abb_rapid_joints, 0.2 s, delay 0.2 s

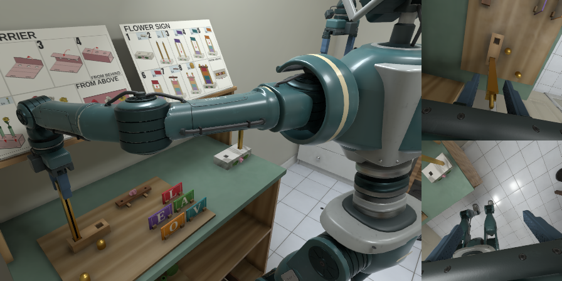R joints 143 51 -112 112 -53 98 -123, 355 -219 465, 0 0 -100, 0 -100 0, 110. L joints 94 88 -103 56 -85 83 80, 326 712 213, 0 0 -100, -93 -37 0, 44. Torso joints 444. Base. Camera -320 621 639, 79 -40 -47, -45 -89 1
T_ROB_R: MoveAbsJ [143.3,51.2,-112.5,112.4,-52.9,97.5,-122.9], vmax, fine, tool0;
T_ROB_R: g_MoveTo 110.0;
T_ROB_L: MoveAbsJ [94.5,87.6,-103.4,56.2,-84.8,82.5,80.2], vmax, fine, tool0;
T_ROB_L: g_MoveTo 43.7;
Set_torso [444.1];
Set_base [0.0,0.0,0.0];

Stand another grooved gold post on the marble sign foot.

T_ROB_L: MoveAbsJ [94.4,87.6,-103.3,56.2,-84.8,82.5,80.4], vmax, fine, tool0;
T_ROB_L: g_MoveTo 1.1;
